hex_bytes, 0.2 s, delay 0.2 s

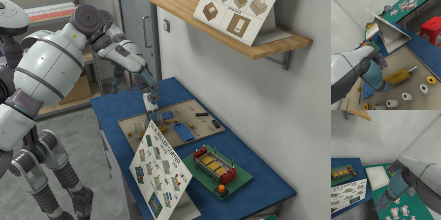R -125 473 809, 0 100 1, 93 0 -38, 119, tips 21 -14 152, 30 130 154, 6 130 155. L -140 1012 1397, 1 100 0, -41 1 91, 58, tips 21 -19 153, 29 -97 155, 6 -97 155. Base. Camera 1118, -3 56 83, 100 6 0

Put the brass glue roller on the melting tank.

80080080080080080000080080080080080080080080080080C80785680080080083F800800800800800800800800800800800800
